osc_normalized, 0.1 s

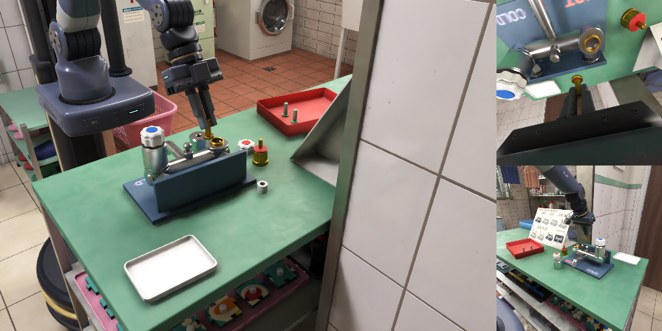R 632 57 172, 48 0 -88, -1 100 0, 10. Base. Camera 1280 -358 552, -66 53 -54, 63 78 1

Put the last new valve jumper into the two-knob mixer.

[-0.059, 0.069, -0.004, 0.010, 0.000, -0.018, 0.99, 0.000, 0.000, 0.000]
